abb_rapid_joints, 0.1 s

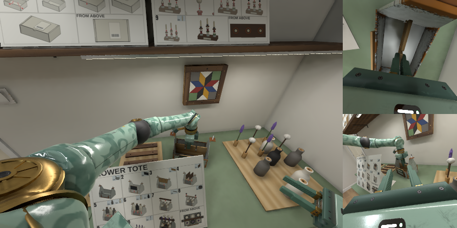R joints 87 49 -126 86 20 63 19, 495 -145 1046, 22 98 0, 98 -22 -2, 40. L joints 68 24 -71 49 -141 96 -71, 584 250 888, -1 -1 -100, 92 40 -1, 5. Torso joints 404. Base. Head 35 34. Camera 118 51 1459, 68 48 -56, 57 -82 0
T_ROB_R: MoveAbsJ [86.8,49.0,-125.8,85.6,20.3,63.5,18.9], vmax, fine, tool0;
T_ROB_R: g_MoveTo 40.3;
T_ROB_L: MoveAbsJ [67.7,23.5,-71.4,49.3,-141.4,95.5,-71.4], vmax, fine, tool0;
T_ROB_L: g_MoveTo 5.0;
Set_torso [403.5];
Set_base [0.0,0.0,0.0];
Set_head [35.0,34.0];

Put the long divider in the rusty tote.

T_ROB_R: MoveAbsJ [86.7,49.0,-125.8,85.6,20.3,63.5,18.8], vmax, fine, tool0;
T_ROB_L: MoveAbsJ [66.9,22.7,-71.3,47.7,-141.2,94.0,-71.5], vmax, fine, tool0;
T_ROB_L: g_MoveTo 0.0;
Set_head [34.9,34.1];
